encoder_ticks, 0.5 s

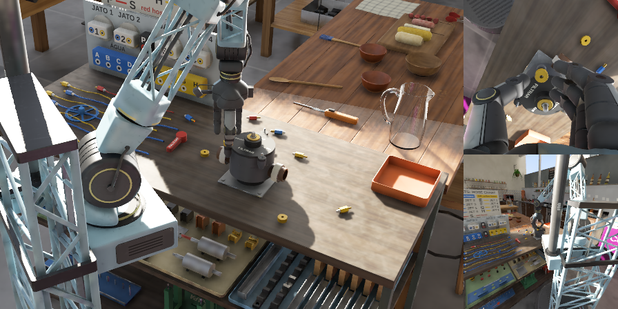R joints 15 27 51 125 -33 42 -5, 507 237 992, 0 0 -100, 45 89 0, 39, tips 0 -32 176, 30 30 178, 0 30 178, -30 29 178. Torso joints 518. Base. Camera -321 -1158 2010, 43 71 -56, 87 -50 4
2221,2359,2632,3474,1676,2523,1990,39,0,-32,176,30,30,178,0,30,178,-30,29,178,518,0,0,2048

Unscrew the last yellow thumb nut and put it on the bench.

2085,2305,2466,3475,1795,2486,2533,39,0,-33,176,30,30,178,0,31,178,-30,29,178,518,0,0,2048
